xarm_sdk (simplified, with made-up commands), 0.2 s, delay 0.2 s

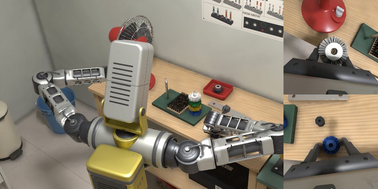R 402 -230 20, 50 -2 -87, -3 -100 0, 76. L 481 254 88, 50 -1 -86, -1 -100 0, 56. Base. Camera -787 -562 1247, 68 40 -62, 42 -90 -11
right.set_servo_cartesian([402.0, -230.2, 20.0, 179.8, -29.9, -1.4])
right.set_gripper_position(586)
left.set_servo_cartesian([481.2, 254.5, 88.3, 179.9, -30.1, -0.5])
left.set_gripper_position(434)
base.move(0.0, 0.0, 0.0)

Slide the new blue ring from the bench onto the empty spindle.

right.set_servo_cartesian([402.1, -230.3, 17.4, 179.9, -29.9, -1.4])
right.set_gripper_position(343)
left.set_servo_cartesian([481.0, 254.7, 88.1, 179.9, -30.1, -0.6])
left.set_gripper_position(357)
